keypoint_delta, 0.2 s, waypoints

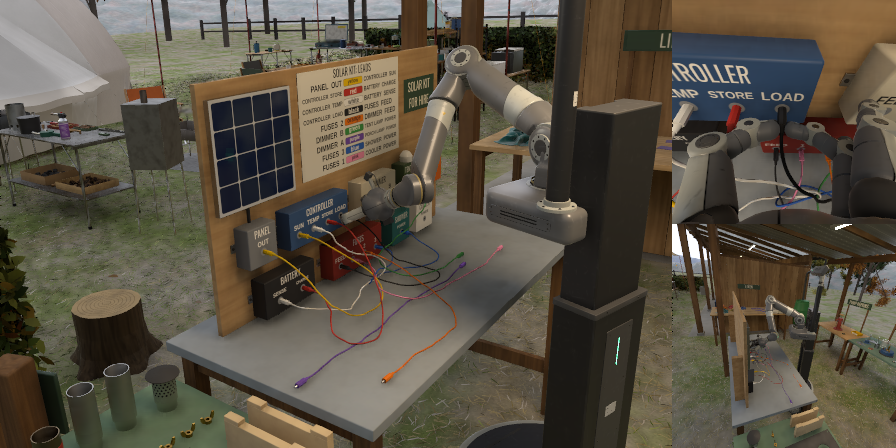R 15 630 1849, -70 46 55, 62 0 78, 6, tips 0 -18 159, 30 104 173, 0 11 161, -30 94 177. Base. Camera 851, -1 33 94, 100 4 0

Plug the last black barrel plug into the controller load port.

R499500502497500496504500505t500497499i500502499m500504500r500500500 B500500500
